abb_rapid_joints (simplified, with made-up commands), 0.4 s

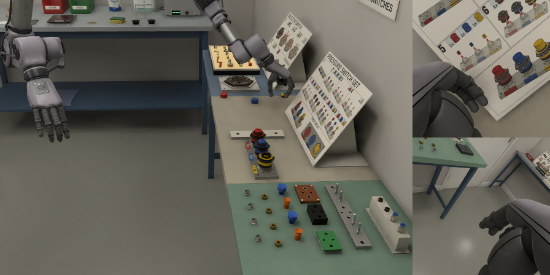R joints -22 12 135 7 -76 9, 350 -300 213, 0 0 -100, 100 0 0, 96, tips 15 -12 123, 26 105 124, 5 106 125, -16 106 122, -40 102 103. L joints -33 46 94 0 -48 86, 291 600 90, 0 0 -100, -56 -83 0, 44, tips 15 -17 124, 23 -76 126, 5 -77 125, -11 -40 66, -27 -38 60. Torso joints 694. Base. Camera 1472 -542 781, -73 48 -49, 55 84 1
T_ROB_R: MoveAbsJ [-21.6,12.1,135.0,6.6,-76.0,8.7], v10, fine, tool0;
T_ROB_R: g_MoveTo 96.0;
T_ROB_R: Set_thumb [15.0,-12.1,123.0];
T_ROB_R: Set_index [25.9,105.5,124.4];
T_ROB_R: Set_middle [5.0,106.4,125.3];
T_ROB_R: Set_ring [-16.1,106.3,121.7];
T_ROB_R: Set_little [-39.7,102.1,103.2];
T_ROB_L: MoveAbsJ [-32.6,46.1,94.0,0.5,-48.4,85.9], v10, fine, tool0;
T_ROB_L: g_MoveTo 44.4;
T_ROB_L: Set_thumb [14.9,-17.1,124.3];
T_ROB_L: Set_index [23.1,-76.3,125.6];
T_ROB_L: Set_middle [5.0,-76.7,125.5];
T_ROB_L: Set_ring [-11.3,-39.9,65.6];
T_ROB_L: Set_little [-27.0,-37.6,59.6];
Set_torso [693.7];
Set_base [0.0,0.0,0.0];

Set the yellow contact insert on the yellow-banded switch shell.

T_ROB_R: MoveAbsJ [-21.6,12.0,135.0,6.4,-76.0,8.6], v10, fine, tool0;
T_ROB_R: Set_thumb [15.0,-12.0,123.1];
T_ROB_R: Set_index [25.9,105.4,124.4];
T_ROB_R: Set_middle [5.0,106.3,125.3];
T_ROB_R: Set_ring [-16.1,106.2,121.8];
T_ROB_R: Set_little [-39.7,102.0,103.2];
T_ROB_L: MoveAbsJ [-40.4,53.3,83.6,2.4,-37.9,99.9], v300, fine, tool0;
T_ROB_L: Set_thumb [15.1,-17.2,124.6];
T_ROB_L: Set_index [23.0,-76.2,125.8];
T_ROB_L: Set_middle [5.0,-77.0,124.8];
T_ROB_L: Set_ring [-11.5,-39.9,65.6];
T_ROB_L: Set_little [-27.4,-37.6,59.0];
Set_base [0.2,-0.1,0.0];
